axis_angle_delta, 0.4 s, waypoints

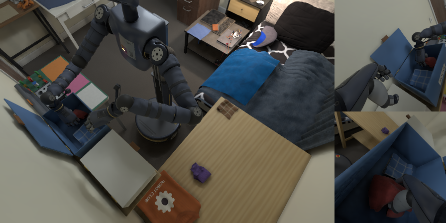R 593 -74 281, 0 -21 -98, -1 98 -21, 17, tips 15 32 125, 21 65 125, 4 64 125, -13 59 122, -28 61 110. L 509 220 540, 26 -17 -95, -80 51 -32, 50, tips 15 -14 124, 21 -79 126, 4 -79 125, -12 -80 122, -28 -82 109. Base. Camera 505 690 1310, -30 -32 -90, -68 73 -3

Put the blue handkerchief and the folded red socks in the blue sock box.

right position: 0.0 -0.1 -0.5; gripper: 2.2; thumb: 0.0 -0.4 -0.1; index: 0.0 0.2 0.0; middle: 0.0 0.3 0.0; ring: 0.0 0.6 0.0; little: 0.0 0.6 0.0
left position: 0.0 0.0 0.0; thumb: 0.0 0.0 0.0; index: 0.0 0.0 0.0; middle: 0.0 0.0 0.0; ring: 0.0 0.0 -0.1; little: 0.0 0.0 0.0
base: 0.0 0.0 0.0
